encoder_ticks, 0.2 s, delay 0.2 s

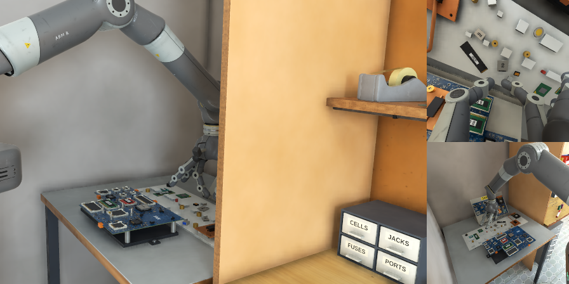R joints 21 55 -5 74 -10 59 -125, 674 -270 56, 0 0 -100, 14 99 0, 12, tips 0 -19 176, 30 124 157, 0 17 178, -30 125 157. Torso joints 779. Base. Camera -464 -777 437, 90 40 -18, 41 -91 4
2283,2678,1990,2893,1931,2716,629,12,0,-19,176,30,124,157,0,17,178,-30,125,157,779,0,0,2048

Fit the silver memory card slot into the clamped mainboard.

2281,2666,1991,2914,1933,2706,633,13,0,-18,176,30,125,156,0,17,178,-30,125,157,779,0,0,2048
